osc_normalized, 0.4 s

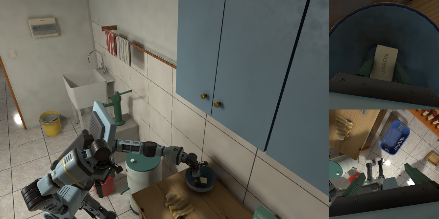R 370 -252 506, 0 0 -100, 0 -100 0, 110. L 780 312 37, 37 3 -93, 9 -100 0, 54. Camera 795 -913 1345, -20 84 -51, 97 23 0

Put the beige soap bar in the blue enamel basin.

[0.000, 0.000, 0.000, 0.000, 0.000, 0.000, -1.00, 0.001, 0.001, -0.040, 0.000, 0.000, 0.000, 0.20]
